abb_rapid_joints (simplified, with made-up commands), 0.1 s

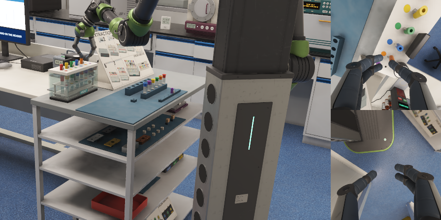R joints 1 -26 85 -1 -99 -1, 151 -223 713, 0 0 -100, 100 0 0, 39, tips 0 -29 145, 12 28 147, -12 28 147. L joints 12 32 74 -33 -83 -126, 663 409 1039, 0 0 -100, 35 94 0, 12, tips 0 15 145, 12 -14 146, -12 -14 146. Torso joints 758. Base. Camera -1176 649 1435, 89 -32 -33, -31 -95 7
T_ROB_R: MoveAbsJ [0.7,-26.1,84.7,-0.6,-98.5,-0.7], v10, fine, tool0;
T_ROB_R: g_MoveTo 39.5;
T_ROB_R: Set_thumb [0.0,-28.9,145.2];
T_ROB_R: Set_index [11.5,27.6,146.7];
T_ROB_R: Set_middle [-11.5,27.6,146.7];
T_ROB_L: MoveAbsJ [12.2,32.0,74.4,-33.2,-83.1,-125.8], v10, fine, tool0;
T_ROB_L: g_MoveTo 11.8;
T_ROB_L: Set_thumb [0.0,14.5,144.7];
T_ROB_L: Set_index [11.5,-14.5,146.3];
T_ROB_L: Set_middle [-11.5,-14.1,146.3];
Set_torso [758.2];
Set_base [0.0,0.0,0.0];

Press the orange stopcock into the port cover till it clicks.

T_ROB_R: MoveAbsJ [0.7,-26.1,84.7,-0.6,-98.6,-0.6], v10, fine, tool0;
T_ROB_R: g_MoveTo 39.6;
T_ROB_R: Set_thumb [0.0,-28.7,145.5];
T_ROB_L: MoveAbsJ [12.7,30.9,75.9,-30.9,-80.5,-130.6], v100, fine, tool0;
T_ROB_L: g_MoveTo 13.3;
T_ROB_L: Set_thumb [0.0,15.9,145.6];
T_ROB_L: Set_index [11.5,-14.6,146.3];
T_ROB_L: Set_middle [-11.5,-14.2,146.2];
Set_base [-0.1,-0.1,0.0];
